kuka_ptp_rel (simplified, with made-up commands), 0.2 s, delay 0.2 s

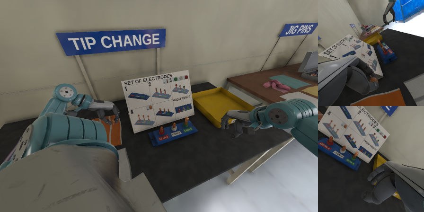R joints 90 -2 -83 65 76 -56 7, 546 137 157, 0 0 -100, 50 87 0, 35, tips 15 22 124, 21 71 125, 4 72 125. L joints -38 25 81 120 93 -89 -31, 180 517 131, 9 -19 -98, -99 5 -10, 11, tips 15 -32 124, 21 -59 125, 4 -58 124. Torso joints 298. Base. Head 53 39. Camera 124 68 544, 47 62 -63, 80 -61 0

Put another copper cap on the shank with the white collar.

R: GRIP(34.9)
L: PTP_REL {A1 1.86, A2 2.07, A3 -4.89, A4 3.98, A5 -3.12, A6 2.39, A7 5.75}
L: GRIP(0.0)
